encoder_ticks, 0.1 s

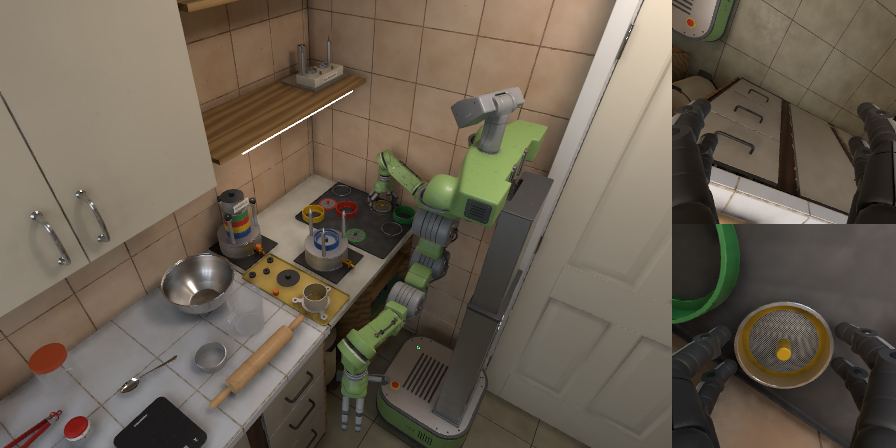R joints 13 -6 64 49 128 137 70, 514 -299 29, 0 0 -100, 71 71 0, 94, tips 18 -56 147, 18 54 147, -18 55 147, -18 -56 147. L joints 90 -6 71 52 110 160 -44, 77 637 100, 0 0 -100, -45 89 0, 126, tips 18 74 147, 18 -74 147, -18 -74 147, -18 74 147. Torso joints 755. Base. Camera -210 1144 1221, 44 -64 -63, -82 -57 0
2199,1980,2774,2609,3507,3607,2843,94,18,-56,147,18,54,147,-18,55,147,-18,-56,147,3077,1982,2857,2634,3296,3865,1550,126,18,74,147,18,-74,147,-18,-74,147,-18,74,147,755,0,0,2048

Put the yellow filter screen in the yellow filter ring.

2199,1978,2792,2603,3494,3626,2830,94,18,-56,147,18,54,147,-18,55,147,-18,-56,147,3077,1983,2857,2634,3295,3865,1550,126,18,74,147,18,-74,147,-18,-74,147,-18,74,147,755,0,0,2048
